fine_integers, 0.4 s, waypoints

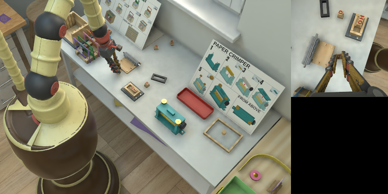R 468 187 797, 15 -25 -96, -86 -52 0, 17. Camera -84 -877 2254, 32 46 -83, 82 -57 0
46791,18723,79671,25910,-14597,3884,1697

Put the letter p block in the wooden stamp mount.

46488,14179,84548,24603,-16409,3782,0
